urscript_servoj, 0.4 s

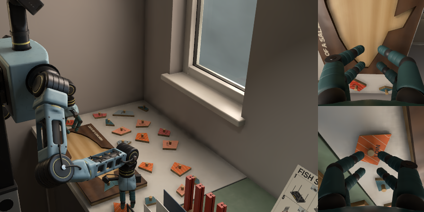R joints -29 43 1 116 37 -80 -48, 286 -355 863, 0 0 -100, 42 91 0, 23, tips 19 -20 131, 19 20 131, -19 19 131, -19 -20 131. L joints -24 3 -5 128 1 -103 6, 288 219 905, 0 0 -100, -100 0 0, 23, tips 19 20 131, 19 -20 131, -19 -20 131, -19 19 131. Torso joints 855. Base. Camera -289 -1410 1872, 50 74 -44, 84 -54 3
servoj([-0.5142, 0.7580, 0.0100, 2.0180, 0.6542, -1.4030, -0.8427]) # right
rq_move(202) # right
set_thumb([0.019, -0.020, 0.131]) # right
set_index([0.019, 0.020, 0.131]) # right
set_middle([-0.019, 0.019, 0.131]) # right
set_ring([-0.019, -0.020, 0.131]) # right
servoj([-0.4139, 0.0595, -0.0794, 2.2269, 0.0241, -1.8058, 0.1050]) # left
rq_move(202) # left
set_thumb([0.019, 0.020, 0.131]) # left
set_index([0.019, -0.020, 0.131]) # left
set_middle([-0.019, -0.020, 0.131]) # left
set_ring([-0.019, 0.019, 0.131]) # left
set_torso([0.855])
set_base([0.000, 0.000, 0.0000])

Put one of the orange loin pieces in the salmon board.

servoj([-0.4924, 0.7423, -0.0251, 1.9667, 0.6351, -1.3685, -0.8545]) # right
rq_move(232) # right
set_thumb([0.019, -0.011, 0.131]) # right
set_index([0.019, 0.013, 0.131]) # right
set_middle([-0.019, 0.013, 0.131]) # right
set_ring([-0.019, -0.013, 0.131]) # right
servoj([-0.4136, 0.0596, -0.0801, 2.2266, 0.0231, -1.8061, 0.1054]) # left
rq_move(201) # left
set_thumb([0.019, 0.019, 0.131]) # left
set_index([0.019, -0.019, 0.131]) # left
set_middle([-0.019, -0.019, 0.131]) # left
set_base([0.000, 0.000, -0.0001])
